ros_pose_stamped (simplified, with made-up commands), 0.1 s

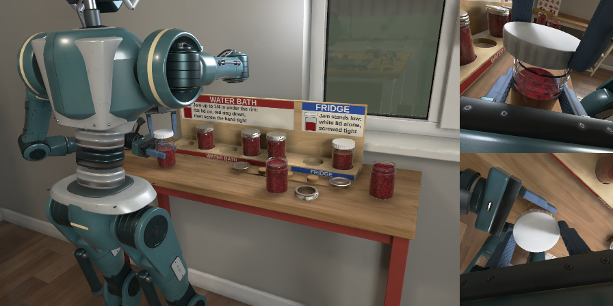R 350 89 135, -1 0 -100, 74 -67 -1, 71. L 345 73 60, 9 -98 -18, -100 -9 -1, 67. Base. Camera -659 -739 531, 82 45 -36, 47 -88 -5
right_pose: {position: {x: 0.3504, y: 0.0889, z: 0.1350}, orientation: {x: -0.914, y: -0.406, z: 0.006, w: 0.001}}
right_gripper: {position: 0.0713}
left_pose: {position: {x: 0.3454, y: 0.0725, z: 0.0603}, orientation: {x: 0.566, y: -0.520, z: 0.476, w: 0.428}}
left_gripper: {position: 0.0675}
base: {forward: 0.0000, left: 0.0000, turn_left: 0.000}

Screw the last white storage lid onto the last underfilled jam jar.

right_pose: {position: {x: 0.3473, y: 0.0859, z: 0.1308}, orientation: {x: -0.914, y: -0.406, z: 0.006, w: 0.001}}
right_gripper: {position: 0.0613}
left_pose: {position: {x: 0.3453, y: 0.0726, z: 0.0610}, orientation: {x: 0.566, y: -0.519, z: 0.476, w: 0.428}}
left_gripper: {position: 0.0571}
